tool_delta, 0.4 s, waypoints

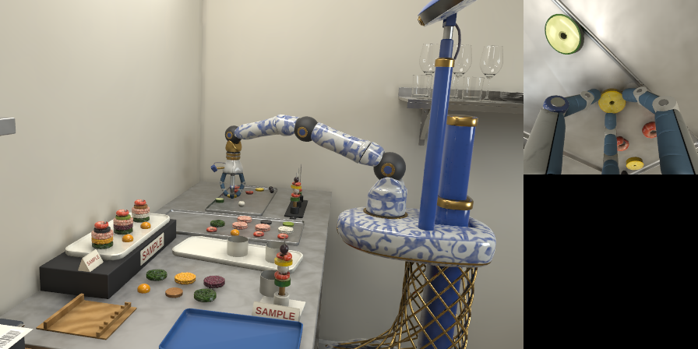R -106 478 1949, 0 100 0, -5 0 100, 36, tips 0 -25 147, 23 14 146, -23 13 147. Base. Camera 498, 1 20 98, 100 -4 0

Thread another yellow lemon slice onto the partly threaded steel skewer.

R500500490500500500482t500507498i492495497m508495497 B500500500
